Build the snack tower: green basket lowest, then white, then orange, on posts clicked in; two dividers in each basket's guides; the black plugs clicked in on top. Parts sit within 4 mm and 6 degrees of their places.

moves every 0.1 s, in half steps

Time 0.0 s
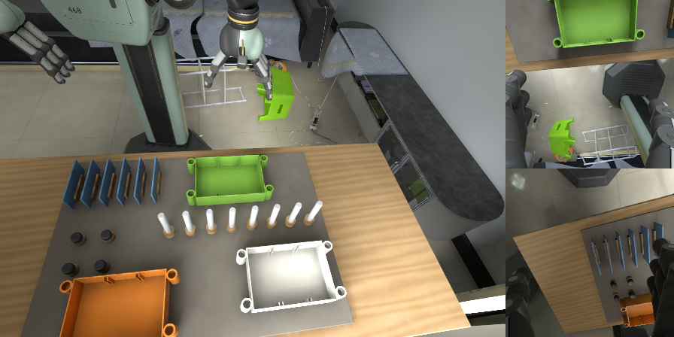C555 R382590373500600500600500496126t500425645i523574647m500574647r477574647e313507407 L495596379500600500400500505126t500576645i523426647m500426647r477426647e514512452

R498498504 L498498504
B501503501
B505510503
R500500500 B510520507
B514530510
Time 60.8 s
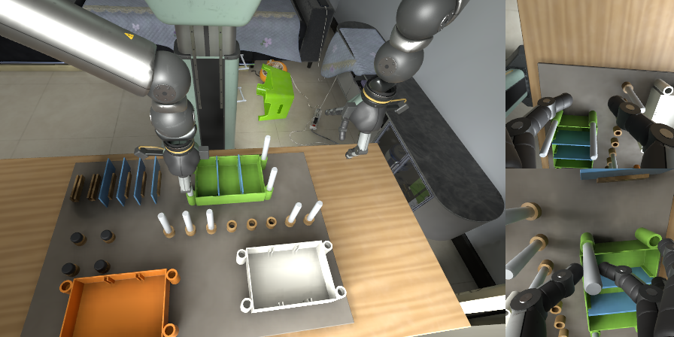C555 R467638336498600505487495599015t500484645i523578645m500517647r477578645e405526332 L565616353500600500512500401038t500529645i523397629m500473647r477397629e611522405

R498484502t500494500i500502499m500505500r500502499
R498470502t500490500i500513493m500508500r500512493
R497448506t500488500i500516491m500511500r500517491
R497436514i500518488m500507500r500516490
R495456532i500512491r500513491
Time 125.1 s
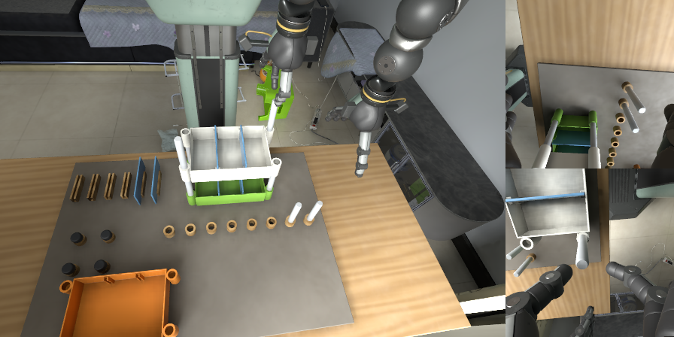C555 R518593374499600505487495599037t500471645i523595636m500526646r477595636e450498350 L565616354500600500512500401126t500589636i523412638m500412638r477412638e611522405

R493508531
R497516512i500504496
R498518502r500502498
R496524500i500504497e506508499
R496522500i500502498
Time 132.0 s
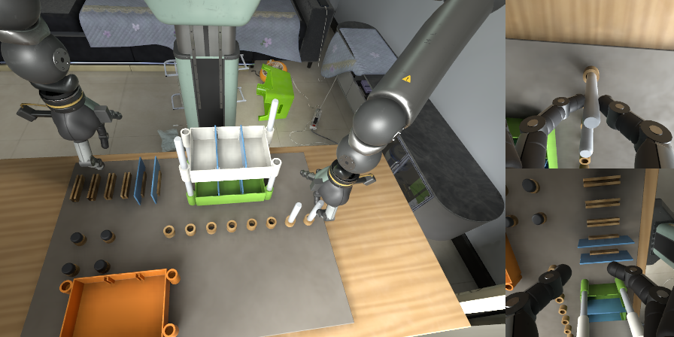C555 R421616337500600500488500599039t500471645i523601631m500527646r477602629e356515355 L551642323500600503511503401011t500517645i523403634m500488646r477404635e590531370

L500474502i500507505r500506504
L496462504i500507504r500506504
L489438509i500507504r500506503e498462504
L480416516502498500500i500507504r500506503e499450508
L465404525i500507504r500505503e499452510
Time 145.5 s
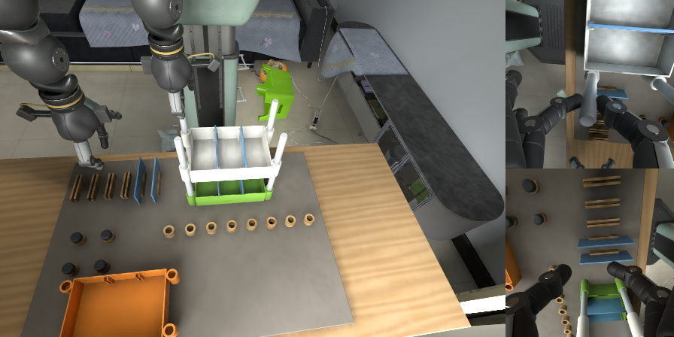C555 R421616337500600500488500599039t500471645i523601631m500527646r477602629e356515355 L462604363500600505512504401012t500515645i523422645m500486647r477422645e529501352

hold
Lt500501500m500499500
L502498502m500499500
L502486502t500506500i500498499m500495500r500498499
L502470502t500510500i500487493m500492500r500487493
L503448506t500512500i500486492m500490500r500484491
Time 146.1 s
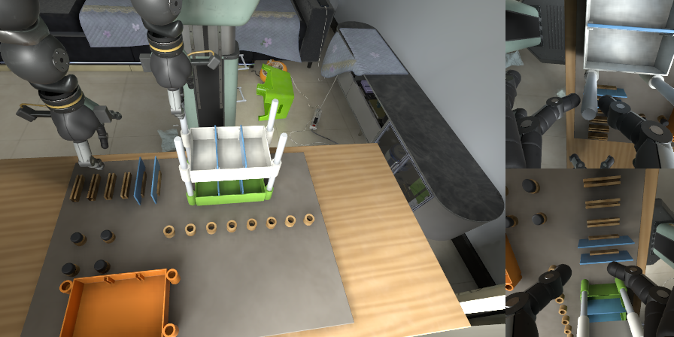C555 R421616337500600500488500599039t500471645i523601631m500527646r477602629e356515355 L462601363501600504512504401022t500520645i523419644m500480647r477419644e529500353

L501436514t500509500i500486492r500484490
L499456532t500505500i500487491r500487491
L497486548i500489492r500491493e491490505
L497508536r500494495e488502499
L499518514i500496496r500497497e492508495
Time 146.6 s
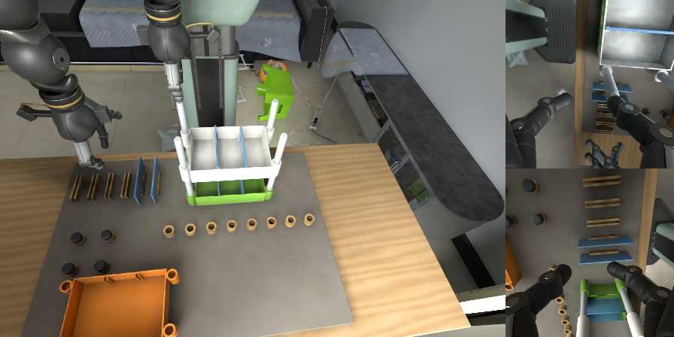C555 R421616338500600500488500599039t500471645i523601631m500527646r477602629e356515355 L461593370500600504512504401037t500528645i523401632m500473647r477400632e529495356

L502520502502500500500
L504520500i500496497
L504520502t500503501i500498498r500499499
Li500496496
Lt500506503i500498498
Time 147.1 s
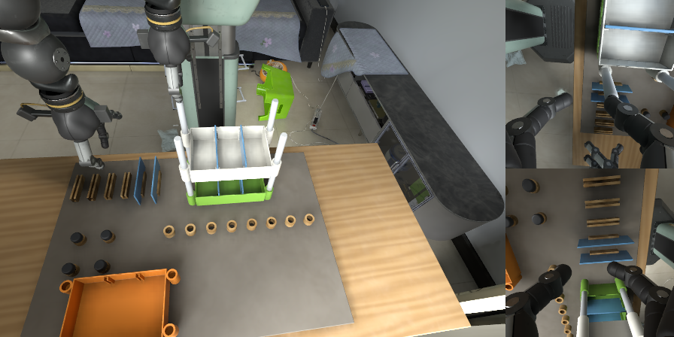C555 R421616338500600500488500599039t500471645i523601631m500527646r477602629e357515355 L461595370500600503512503401034t500525643i523399631m500473647r477398629e528495355

L504516504t500507503
R506496503 L506510505
R525482506 L512484503t500508504
R547466513 L522454500504500500500t500508503
R573452517 L555442495t500502501
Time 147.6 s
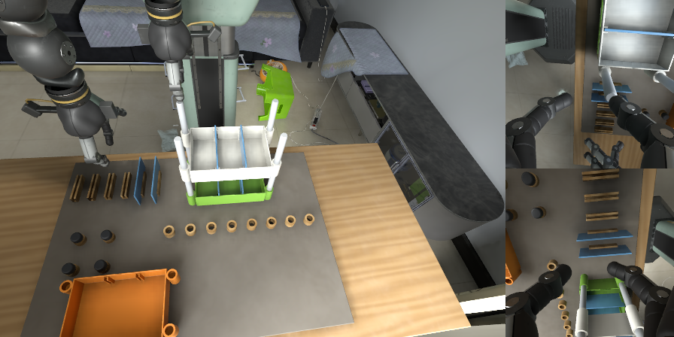C555 R424614338500600500488500599039t500471645i523601631m500527646r477602629e360513352 L462592370501600504512504401040t500530646i523397629m500473647r477398629e532493357

R588444523 L587452492500500500500t500498499
R596440525e579452470 L608472488t500497499
R594442525e581450478 L612492485t500497499
R592444523 L610504485
R590444523 L606510484498500500500e602508544
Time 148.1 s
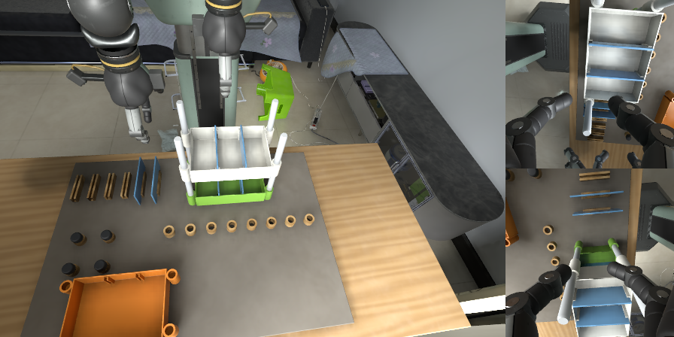C555 R451598344500600500488500599039t500471645i523601631m500527646r477602629e381500345 L490584366500600504512504401039t500529645i523397629m500473647r477398629e561492365

R592446523 L608514484e595494559
R594448523 L608516486e589502561
R596452525 L606518486e587522557
R598456526498500500500e593452517 L608522486498500498500e579522560
R600466524e596454521 L606526486e570518565
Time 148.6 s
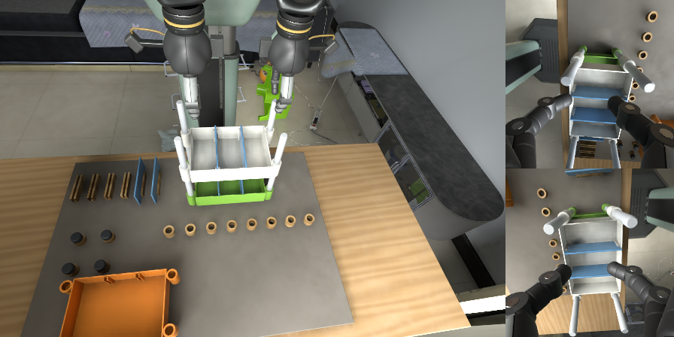C555 R477585351500600500488500599039t500471645i523601631m500527646r477602629e406489345 L520590361500600503512503401038t500529645i523397629m500473647r477398629e586495382

R594480523e591478513 L604526486496500500500e566528563
R567504519e566504500 L602528484e565542559
R535522509e539516494 L602534484e557550556
R510520503e515514493 L598540483498500498500e549552551
L594544485e542552546
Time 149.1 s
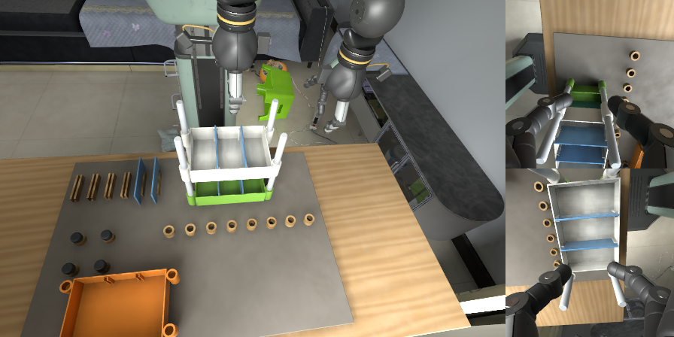C555 R493586354499600500488500599039t500471645i523601631m500527646r477602629e422488346 L548599356499600501511502401038t500529645i523397629m500473647r477398629e604506399

L586556488e535554538
L571566491496500498500e526556527
L547560492
L520542496
L504522498
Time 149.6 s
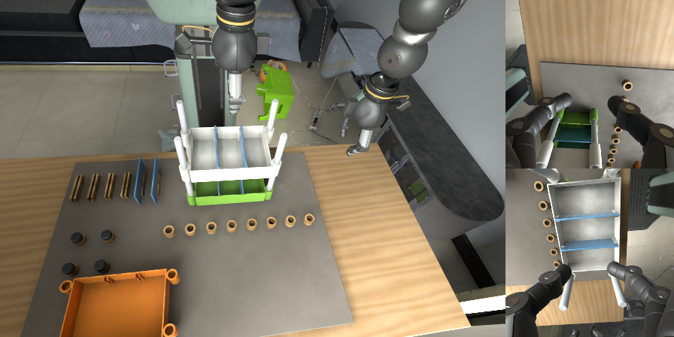C555 R493586355500600500488500599039t500471645i523601631m500527646r477602629e422488346 L565613354499600500511500401038t500529645i523397629m500473647r477398629e610518405

hold
hold
hold
hold
hold
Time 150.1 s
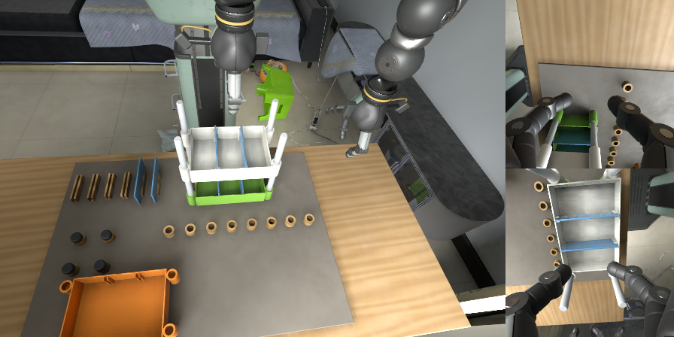C555 R492586354500600500488500599039t500471645i523601631m500527646r477602629e422488346 L565615354500600500511500401038t500529645i523397629m500473647r477398629e610518405

L496498500
R496500502 L492498499
hold
hold
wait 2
Rt500491502m500510502
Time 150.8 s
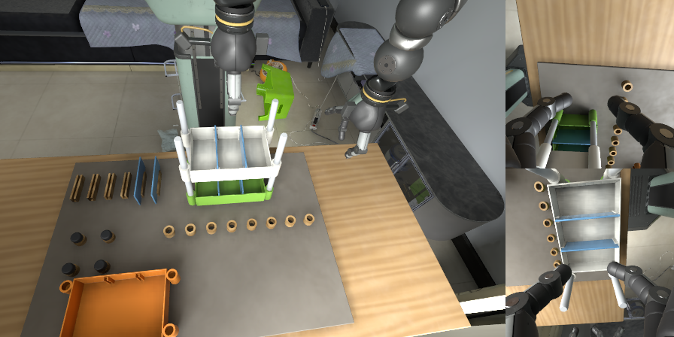C555 R492586354500600500488500599039t500471645i523601631m500527646r477602629e422488346 L565615353500600500511500401038t500529645i523397629m500473647r477398629e610518405

Rt500466501m500534502
Rt500442490i500502497m500558492
Rt500437481i500501498m500557486
Rt500454480m500540484
Rt500474484m500525485r500500499
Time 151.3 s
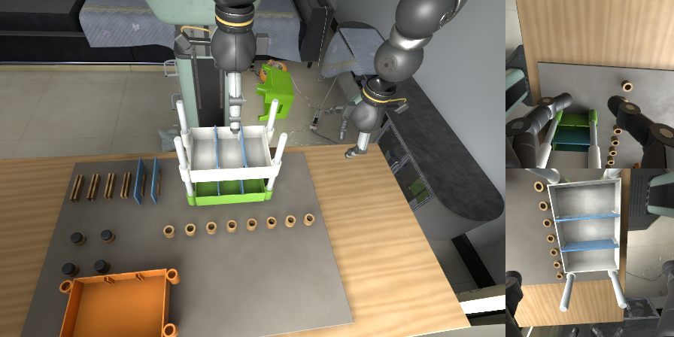C555 R492586354500600500488500599126t500410635i523599632m500589638r477602629e422488346 L565615353500600500511500401038t500529645i523397629m500473647r477398629e610518405

Rt500487490
hold
hold
R496500498t500498498r500499500
R494510477t500504503i500500498m500496502r500496503
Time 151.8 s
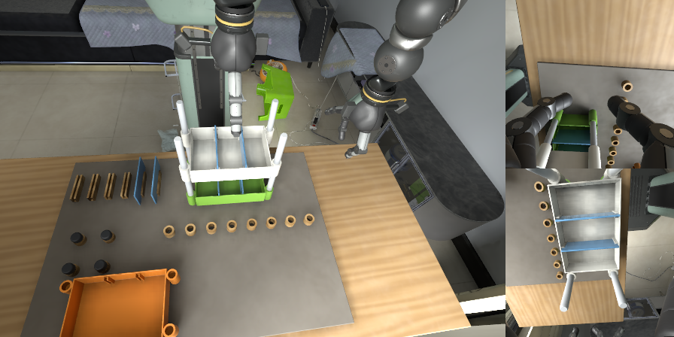C555 R492586354500600500488500599126t500398626i523598633m500602629r477601630e422488346 L565615353500600500511500401038t500529645i523397629m500473647r477398629e610518405

R492522453t500508507i500496501m500492505r500492505
R489534431t500510509i500491504m500489507r500490506
R486540412t500507506i500492504m500494503r500495503
R483544404t500505504i500498500m500495502r500496502
R479544406t500504503i500498501m500496502r500496503e500528484
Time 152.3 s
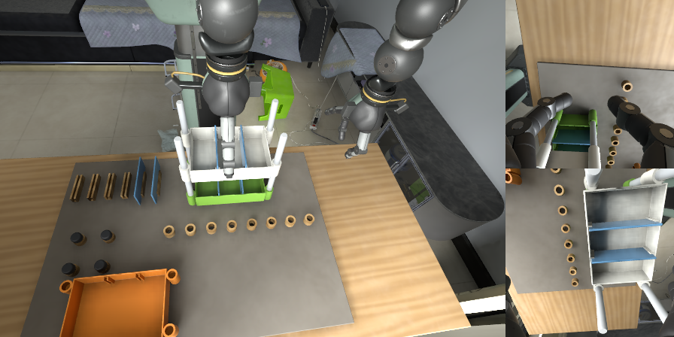C555 R490595334500600500488500599126t500407634i523590637m500591635r477591635e420495342 L564615353500600500511500401038t500529645i523397629m500473647r477398629e610518405

R475546407t500502501i500498501m500499500r500498501e502530484
R475546409t500504503i500496503m500499502r500498502e502532484
R469548409t500502501i500498501r500498501e504536484
R467548408m500501500e506538484
R461548410m500498501e506542484
